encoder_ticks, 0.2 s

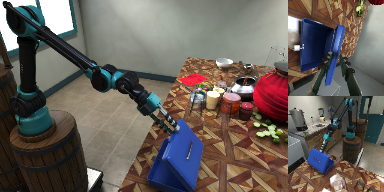R joints 1 20 120 0 43 -90, 987 -52 984, 73 -1 -68, 68 -1 73, 27. Camera 1101 -688 1510, -30 81 -51, 94 34 0
2057,2270,3418,2045,2537,1027,27

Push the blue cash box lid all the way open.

2057,2317,3316,2044,2637,1027,18
